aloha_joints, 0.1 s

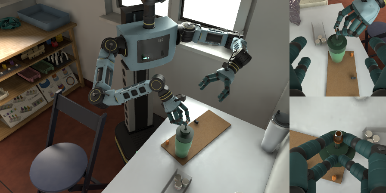R joints 51 32 -49 114 -138 80 -63, 549 -49 239, 59 35 -73, 54 -84 3, 12, tips 19 -13 131, 19 15 131, -19 8 128, -19 -6 129. L joints 76 60 -65 103 -58 54 -130, 522 101 350, 24 -84 -49, -96 -27 0, 92, tips 19 54 131, 19 -54 131, -19 -54 131, -19 54 131. Torso joints 663. Base. Camera 1160 -525 1066, -68 31 -67, 41 91 1
[1.332, 1.045, -1.133, 1.806, -1.013, 0.940, -2.277, 0.82, 0.019, 0.054, 0.131, 0.019, -0.054, 0.131, -0.019, -0.054, 0.131, -0.019, 0.054, 0.131, 0.892, 0.557, -0.851, 1.989, -2.401, 1.391, -1.096, 0.10, 0.019, -0.013, 0.131, 0.019, 0.015, 0.131, -0.019, 0.008, 0.128, -0.019, -0.006, 0.129, 0.663, 0.000, 0.000, 0.000]

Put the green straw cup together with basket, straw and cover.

[1.332, 1.045, -1.133, 1.805, -1.013, 0.939, -2.278, 0.83, 0.019, 0.054, 0.131, 0.019, -0.055, 0.131, -0.019, -0.055, 0.131, -0.019, 0.054, 0.131, 0.892, 0.557, -0.852, 1.987, -2.401, 1.391, -1.096, 0.20, 0.019, -0.022, 0.131, 0.019, 0.022, 0.131, -0.019, 0.016, 0.129, -0.019, -0.016, 0.129, 0.663, 0.000, 0.000, 0.000]
